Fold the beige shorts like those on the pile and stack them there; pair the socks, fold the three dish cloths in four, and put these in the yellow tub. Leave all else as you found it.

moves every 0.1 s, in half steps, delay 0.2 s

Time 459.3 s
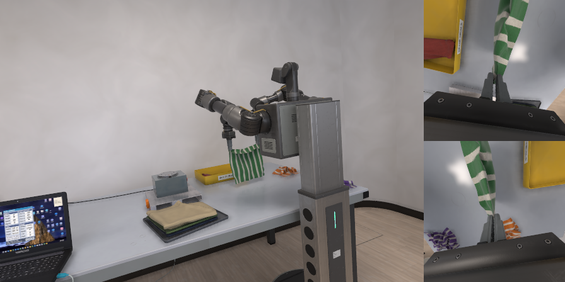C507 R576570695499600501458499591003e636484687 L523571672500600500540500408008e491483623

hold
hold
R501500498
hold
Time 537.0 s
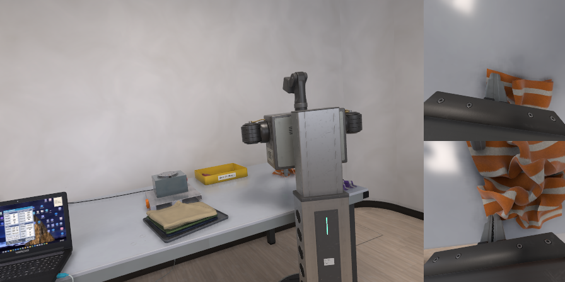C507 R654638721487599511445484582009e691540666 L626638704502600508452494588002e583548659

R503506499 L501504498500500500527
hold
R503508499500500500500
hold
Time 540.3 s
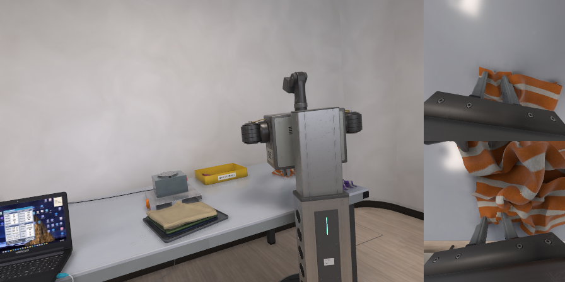C507 R654638719496600498445499583023e677543667 L626638702504600502452500588023e584548659

R500508500498500499490 L499508502500500500490
R500508500500500500494 L500508500500500500494
R500508500500500500494 L502506501500500500495
L502508501
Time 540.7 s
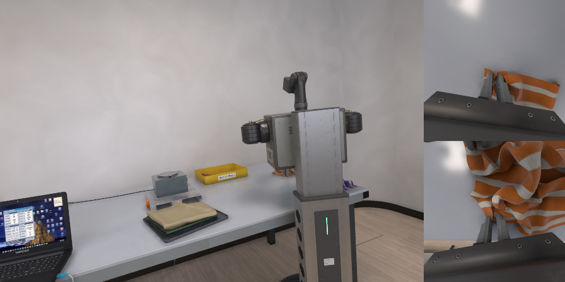C507 R654638719496600497445500583007e676543667 L626638702504600503452500588004e584548659

R500508500
hold
hold
hold
hold
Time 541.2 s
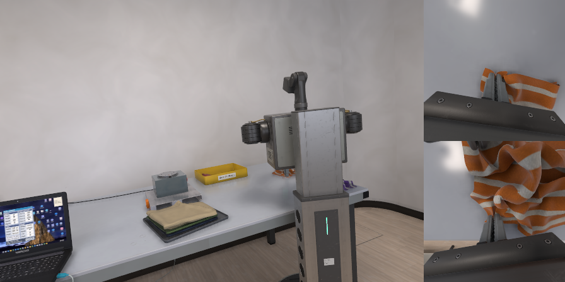C507 R655638719496600498445499583004e677543667 L626638702504600503452500588003e584548659

hold
hold
L500506500
hold
hold
L501508503
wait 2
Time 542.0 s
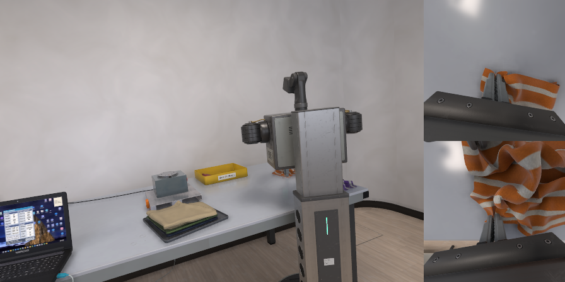C507 R655638719496600498445499583004e677543667 L626638702504600503452500588003e584548659

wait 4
L500506500
hold
L501508503
hold
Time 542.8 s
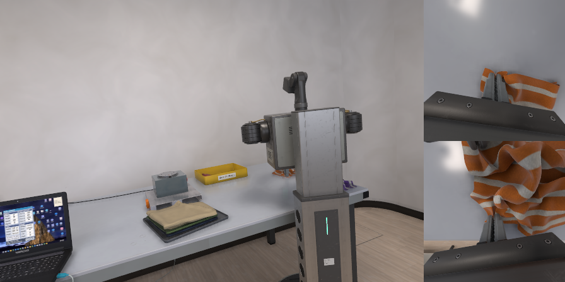C507 R655638719496600498445499583004e677543667 L626638702504600503452500588003e584548659

hold
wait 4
L500506500
hold
L502508501
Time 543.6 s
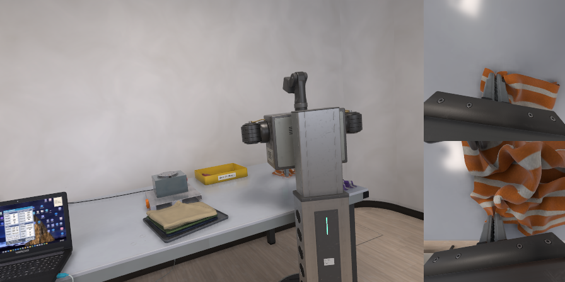C507 R655638719496600498445499583004e677543667 L626638702504600503452500588003e585549659

hold
hold
hold
hold
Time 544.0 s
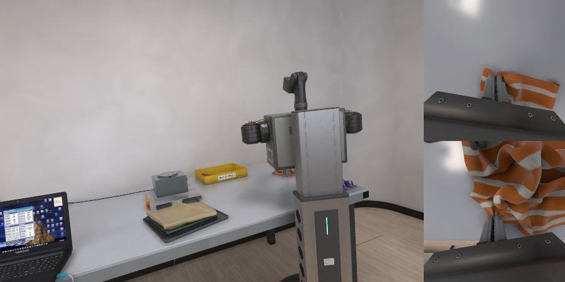C507 R655638719496600498445499583004e677543667 L626638702504600503452500588003e584549659

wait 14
R502492501 L500490500
R501474503 L500474500
R503452503500500500495 L497450501
R502436501 L493436497500502500500
R503428499500504500500 L485428495500504500500
